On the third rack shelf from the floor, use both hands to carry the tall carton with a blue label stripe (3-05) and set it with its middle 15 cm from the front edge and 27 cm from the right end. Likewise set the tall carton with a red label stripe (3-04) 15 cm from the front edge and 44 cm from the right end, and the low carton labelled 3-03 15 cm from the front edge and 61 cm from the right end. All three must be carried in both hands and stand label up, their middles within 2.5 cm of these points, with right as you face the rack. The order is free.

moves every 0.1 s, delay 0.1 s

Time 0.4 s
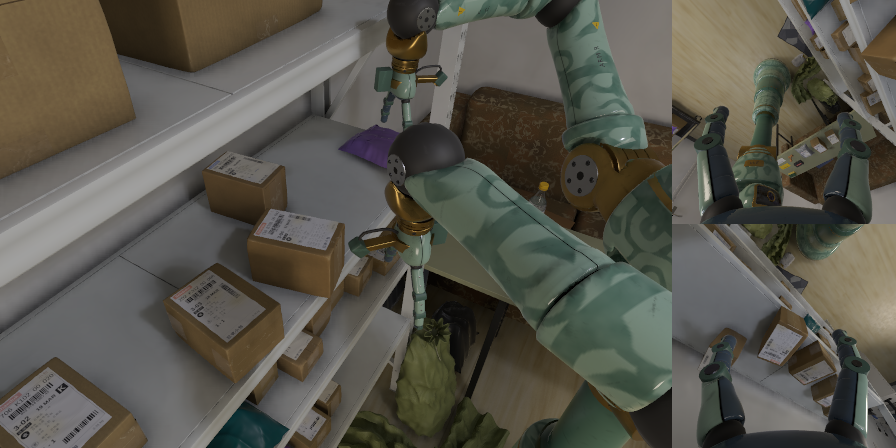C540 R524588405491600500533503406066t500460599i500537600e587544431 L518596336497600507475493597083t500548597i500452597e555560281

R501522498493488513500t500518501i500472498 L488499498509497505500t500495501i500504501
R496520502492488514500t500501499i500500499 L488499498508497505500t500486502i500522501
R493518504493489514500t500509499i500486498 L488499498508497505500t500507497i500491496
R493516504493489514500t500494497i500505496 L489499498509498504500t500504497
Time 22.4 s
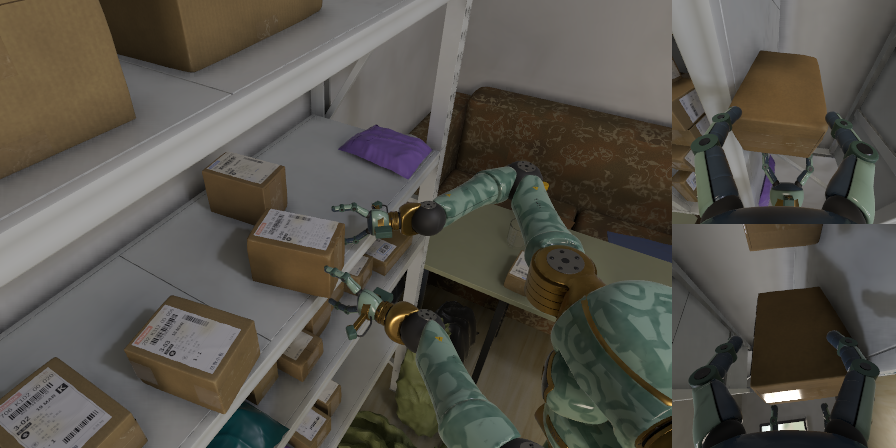C540 R500641414400508497508600497068t500461596i500539597e597638447 L495644380420508559492400502067t500539596i500461597e548625295

R493508494 L481501509
R494508494500500499500 L483501508500500500500
R496504493 L491500508
R498501492 L499499507
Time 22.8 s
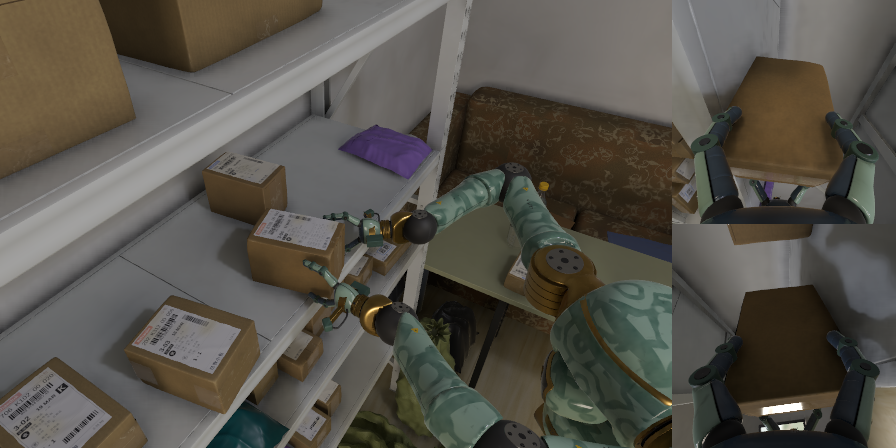C540 R496645412400509498509600497068t500461596i500539597e593639447 L488645384420508560492400503067t500539596i500461597e547627301

R499499491 L504499506
R500498491 L505498506
R501493493 L504493504
R501487494 L504487505
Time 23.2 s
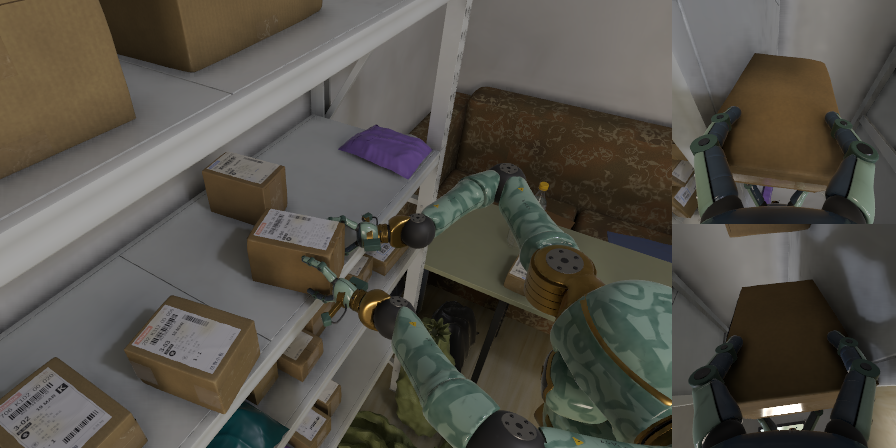C540 R496644410400509499509600497068t500462596i500541596e591639447 L488644385419508559492400502068t500538597i500459597e547627303

R501479494t500498500i500498501 L505480505t500502500
R501475494 L506476504i500503500
R501482493t500496500i500496501 L506482504t500504499
L505492504t500505499i500504500
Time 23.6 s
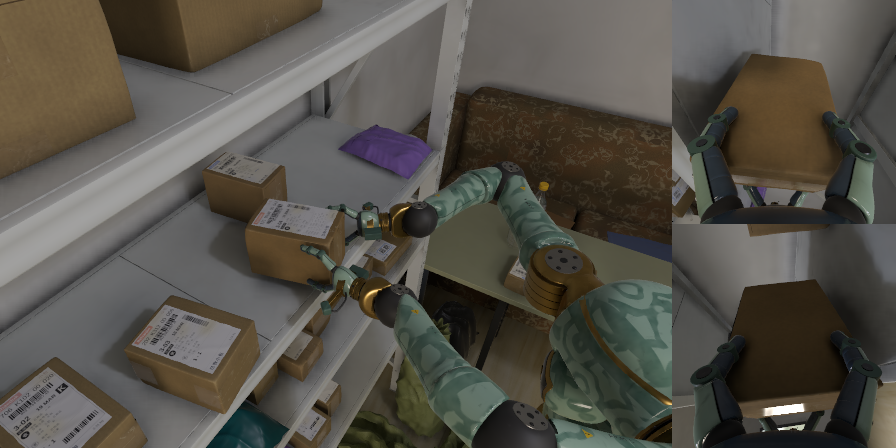C540 R496637410400509499509600497068t500462597i500541596e590638447 L488636385419508559491400502068t500537597i500458596e549621303

R501497494501498501500t500496499i500496501 Li500504501
Rt500496499i500496501 Lt500505499i500505501
R501498494
Rt500496500i500496502 Lt500505499i500505501
